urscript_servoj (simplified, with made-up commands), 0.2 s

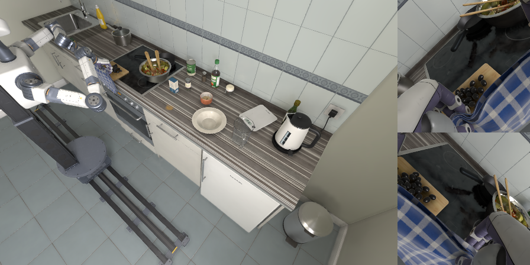R joints 69 46 -50 125 62 -95 48, 494 -146 1063, 0 0 -100, 95 31 0, 0, tips 14 44 123, 16 58 125, 4 56 125, -13 51 122, -28 53 109. L joints 95 28 -80 124 64 -102 93, 460 38 1065, 0 0 -100, -100 -4 0, 0, tips 16 -43 123, 23 -56 127, 4 -52 124, -12 -48 122, -28 -50 109. Torso joints 683. Base. Camera 212 -1479 1928, 40 45 -80, 76 -65 1
right: servoj([1.2093, 0.8027, -0.8790, 2.1855, 1.0773, -1.6567, 0.8312])
right: rq_move(255)
right: set_thumb([0.014, 0.044, 0.123])
right: set_index([0.016, 0.058, 0.125])
right: set_middle([0.004, 0.056, 0.125])
right: set_ring([-0.013, 0.051, 0.122])
right: set_little([-0.028, 0.053, 0.109])
left: servoj([1.6646, 0.4822, -1.4029, 2.1666, 1.1122, -1.7761, 1.6288])
left: rq_move(255)
left: set_thumb([0.016, -0.043, 0.123])
left: set_index([0.023, -0.056, 0.127])
left: set_middle([0.004, -0.052, 0.124])
left: set_ring([-0.012, -0.048, 0.122])
left: set_little([-0.028, -0.050, 0.109])
set_torso([0.683])
set_base([0.000, 0.000, 0.0000])

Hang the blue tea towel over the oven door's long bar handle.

right: servoj([1.2090, 0.8037, -0.8782, 2.1856, 1.0782, -1.6566, 0.8306])
right: set_thumb([0.019, 0.073, 0.106])
right: set_index([0.019, 0.038, 0.117])
right: set_middle([0.005, 0.047, 0.121])
left: servoj([1.6651, 0.4813, -1.4030, 2.1662, 1.1129, -1.7772, 1.6287])
left: set_thumb([0.020, -0.073, 0.106])
left: set_index([0.019, -0.033, 0.116])
left: set_middle([0.005, -0.045, 0.120])
left: set_little([-0.027, -0.050, 0.109])
